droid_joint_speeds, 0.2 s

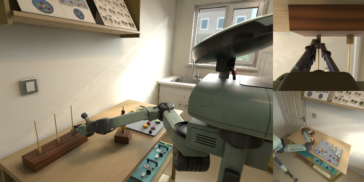R joints 59 94 -93 118 -154 58 81, 887 -2 91, 93 1 -38, -1 100 1, 13. Torso joints 617. Base. Camera 128 550 574, 50 -82 -27, -85 -52 1

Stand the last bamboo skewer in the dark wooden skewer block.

[-0.01, -0.08, -0.08, -0.01, -0.13, -0.01, 0.04, 1.00, 0.000, 0.000, 0.000, 0.00]
